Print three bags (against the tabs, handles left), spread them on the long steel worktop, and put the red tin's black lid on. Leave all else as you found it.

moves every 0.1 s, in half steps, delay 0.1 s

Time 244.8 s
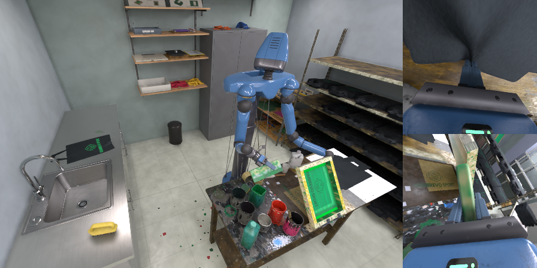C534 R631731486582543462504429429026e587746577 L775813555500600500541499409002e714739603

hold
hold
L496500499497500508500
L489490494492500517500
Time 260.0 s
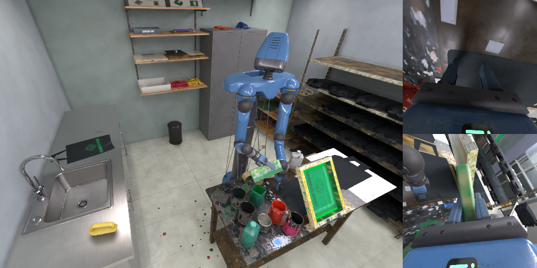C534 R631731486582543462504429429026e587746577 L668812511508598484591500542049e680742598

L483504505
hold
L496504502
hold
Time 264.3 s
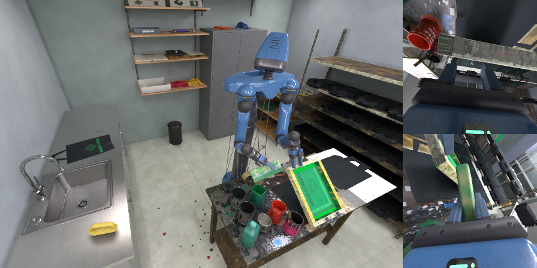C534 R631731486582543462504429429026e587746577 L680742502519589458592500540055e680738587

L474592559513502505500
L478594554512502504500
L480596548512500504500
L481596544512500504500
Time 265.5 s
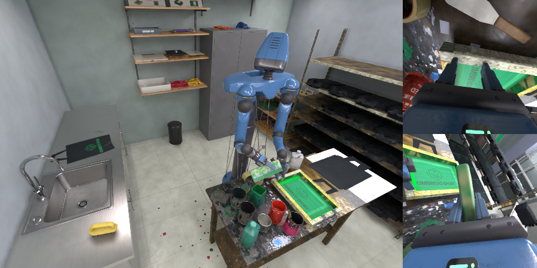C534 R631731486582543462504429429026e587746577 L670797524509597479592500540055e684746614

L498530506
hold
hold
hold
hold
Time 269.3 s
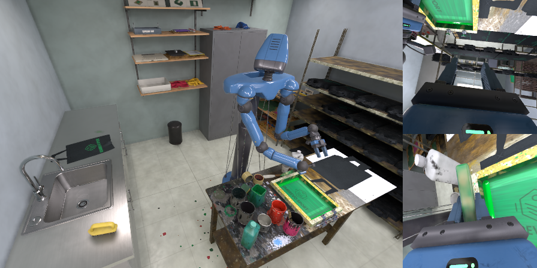C534 R707778532533573560534550420026e627732549 L740736525518562423597500523055e691748619

R500548500e500542500 L500548500e495542506
R500544500e500540500 L500544500e496540505
R500538500e500540500 L500538500e499540502
R500536500e500540500 L499538502e499540502
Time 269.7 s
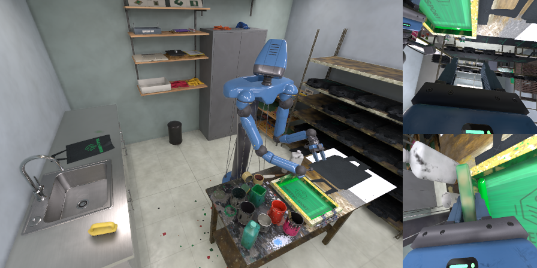C534 R707789532533573560534550420026e627741549 L740747525518562423597500523055e690757620

R500536500e500540500 L499536502e500540500
R500536500e500540500 L500536500e500540500
R498534499e500540500 L500536500e501540498
R498526499e499542502 L500528500e504540495
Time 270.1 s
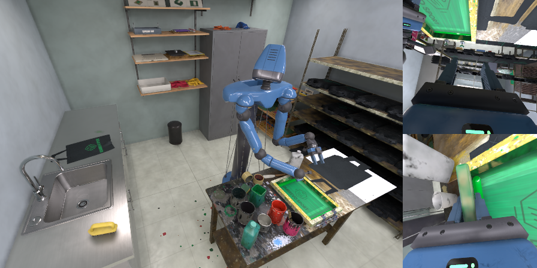C534 R707797532533573560534550420026e627750549 L740755525518562423597500523055e690766620

R500514500e499528502 L500514500e505528494
R499502502
hold
hold
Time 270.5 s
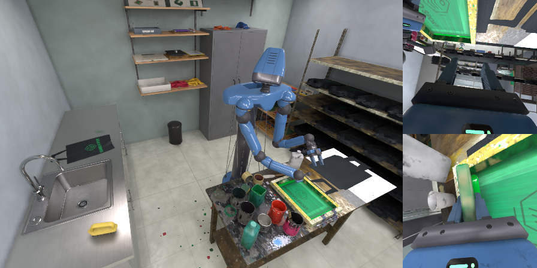C534 R707800532533573560534550420026e627756549 L740758525518562423597500523055e691772619

L499500502
hold
R498502503
R494506511
R494512511
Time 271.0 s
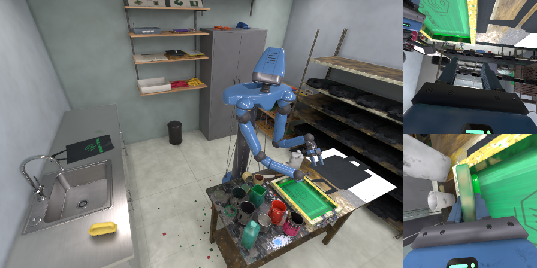C534 R707800532533573560534550420026e626756549 L740758525518562423597500523055e691772619

R498518506
R498524506
R498524506
R503518492496500499500
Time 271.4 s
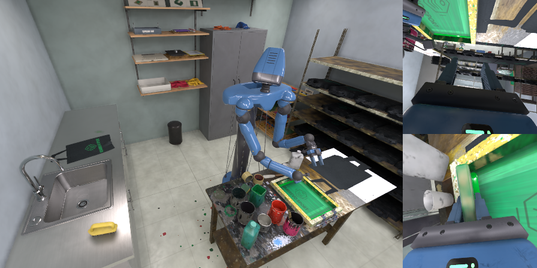C534 R706804533533573560534549420026e626757550 L740758525518562423597500523055e691772619

R511518473487500495500
R520516452477500490500
R523516447477500490500
R523516447477500490500
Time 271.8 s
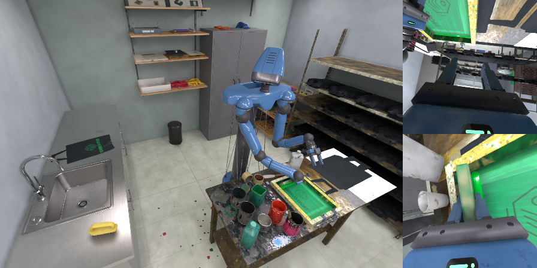C534 R709803528536576554536543417026e628754548 L739758526518561423597499523055e691772619

R522516446476502489500
R519518446474502487500
R519518449476500489500
R519518449476500489500
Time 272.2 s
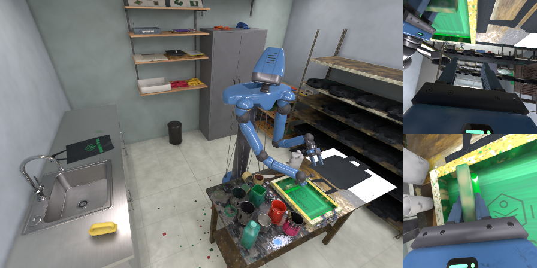C534 R714803517541581541538526411026e630752545 L740758525518561423597499523055e691772619

R519518449476502489500
R520520452477500490500
R519520454477500490500
R518520451477500490500
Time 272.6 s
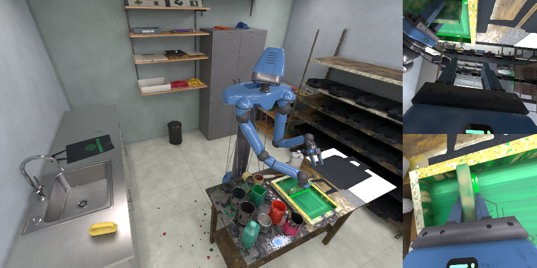C534 R718803507547584528540508408026e631750543 L740758525518562423597499523055e691772619

R519520449477500490500
R520520452477500490500
R517520455479500491500
R517520455480500490500
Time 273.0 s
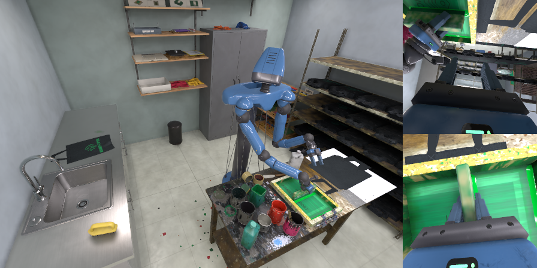C534 R723803496553584513539489409026e632748542 L740758525518562423597500523055e691772619

R519520454480500490500
R519520454480500490500
R517520452480502490500
R517520452480500490500
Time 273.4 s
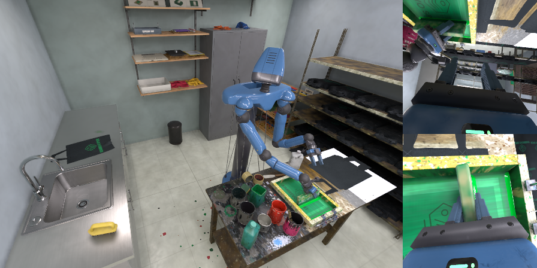C534 R727803486559581499538471412026e634746540 L740758525518561423597499523055e691772619

R517520455482498491500
R516520457482502491500
R514520460483502492500
R508520476491498495500
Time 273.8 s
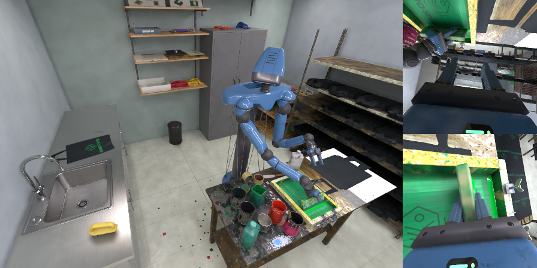C534 R731804476565575486535454418026e636742537 L740758525518561423597499523055e691772619

R501518488
R497510500
R493498505
R494486508
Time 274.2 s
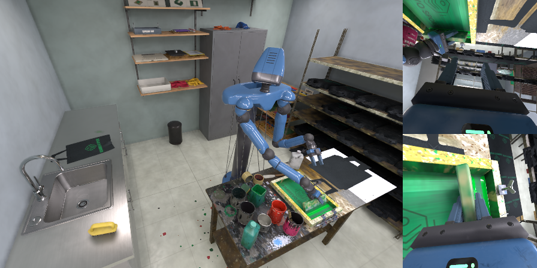C534 R733804473567572482534449421026e638740535 L740758525518562423597500523055e691772619

R496474505
R499476504
R498490503
hold
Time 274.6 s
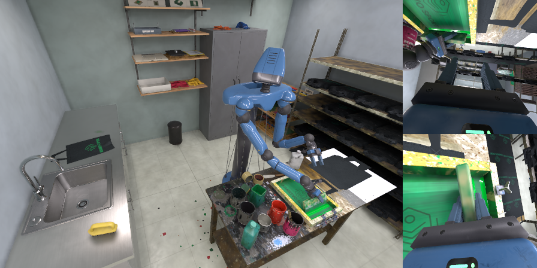C534 R732800474566573483534450420026e635743537 L740758525518562423597500523055e691772619

hold
hold
hold
hold
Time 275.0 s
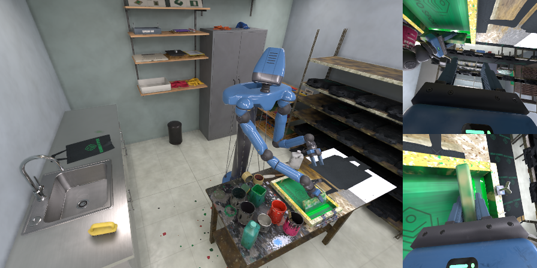C534 R732800474567573483535450420026e635744537 L740758525518562423597500523055e691772619

hold
hold
R500494500 L500494500
R500480500e499484502 L500482500e499482502
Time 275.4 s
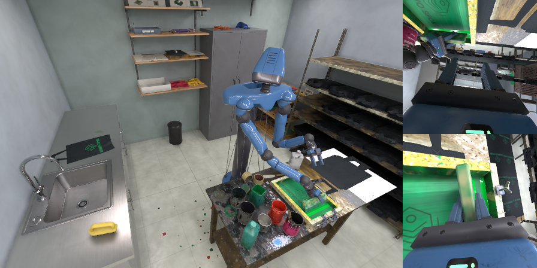C534 R732800474567573483534450420026e635744537 L740758525518562423597500523055e691772619

R499466502e499466502 L499466502e496464505
R499452502e499458502 L499454502e499456502
R499446502e498462503 L499446502e504458495
R500450500e499462502 L499452502e502460497
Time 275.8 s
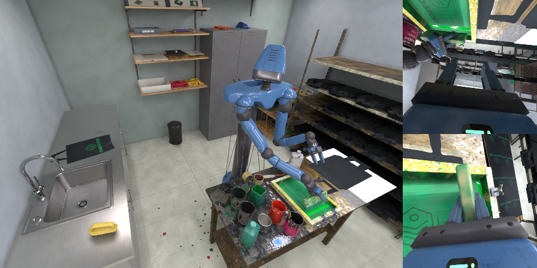C534 R732793474567573483534450420026e635738538 L740751525518562423597500523055e691766619

R500458500e499462502 L500460500e500460500
R500462500e499462502 L500462500e498460503
R499460502e499462502 L500462500e498460503
R499458502e499462502 L499460502e499460502
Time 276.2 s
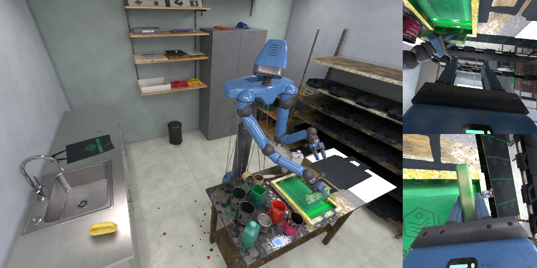C534 R732783474567573483534450420026e635729538 L740741525518562423597500523055e692757618

R499458502e500460500 L499460502e499460502
R500466500e501458498 L499466502e495460506
R500482500e501468498 L500482500e493470509
L500496500
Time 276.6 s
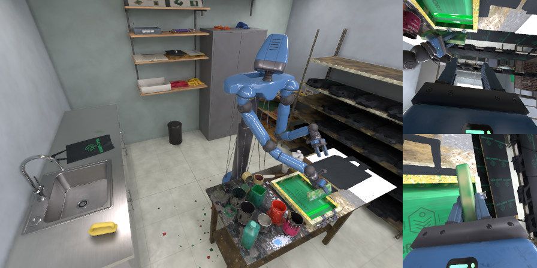C534 R732775474567573483535450420026e635720538 L740733525518562423597500523055e691748618

hold
hold
hold
R494496501 L496500499
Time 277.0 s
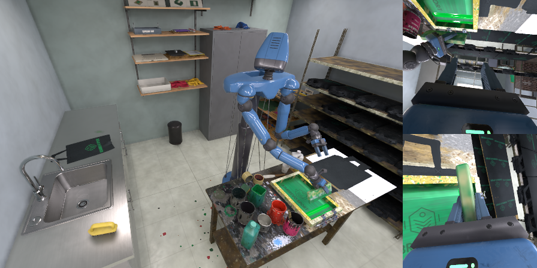C534 R732775474567573483534450420026e635718538 L740733525518562423597500523055e691746619

R472486503497502498500 L479516494506498502500
R445474505497502495500 L457534487513496505500
R420464508496502492500 L436548481521496506500
R406456510495504491500 L423558475525496507500
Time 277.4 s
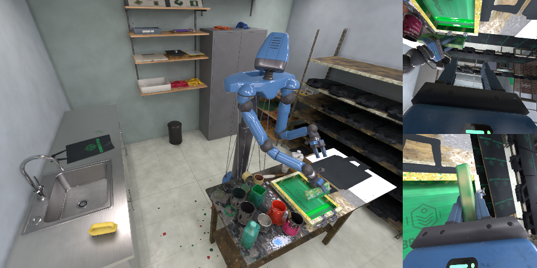C534 R726772474568571482533449421026e629725541 L736737523518566427597500524055e690746619

R400456511495504491500 L419564474525496510500
R400456511495502491500 L420564476525496510500
R403456510495502491500 L423562475527494508500
R403456510495504491500 L423562475525494510500
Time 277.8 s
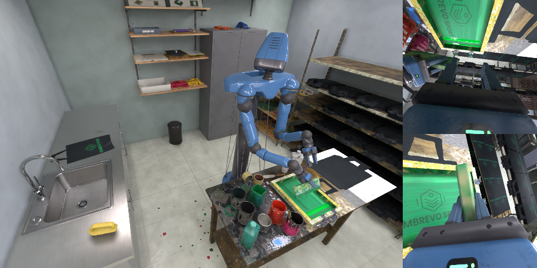C534 R704763477572565477527443422026e612737552 L718751517516580442596501528055e689746616

R403456510495504491500 L423562475527496511500
R401456509495504491500 L420562476527496511500
R401456509495502491500 L420560476525496510500
R400456511495502491500 L420560476525496510500
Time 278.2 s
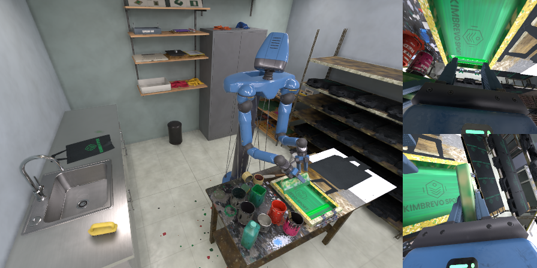C534 R683753479576559472520438424026e600743561 L701765512512591460595502532055e688745607

R400456511495504491500 L420560476525496510500
R401456509495504491500 L422560477525496510500
R403456510493504492500 L422560477525496510500
R403456510493504492500 L423560475525496510500
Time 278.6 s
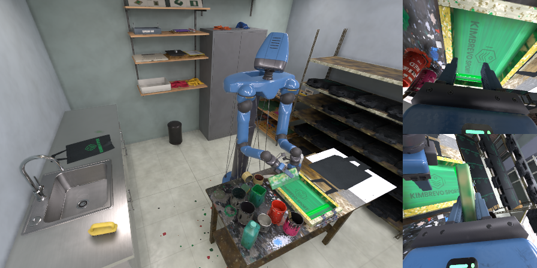C534 R660743481579552467513434426026e591745570 L683779506507598480593501536055e684742595

R401456509495502491500 L430564479524496508500
R403456508495502491500 L442568483518496506500
R421464507496502492500 L466570491509498505500
R442472506497502495500 L485570496505500504500
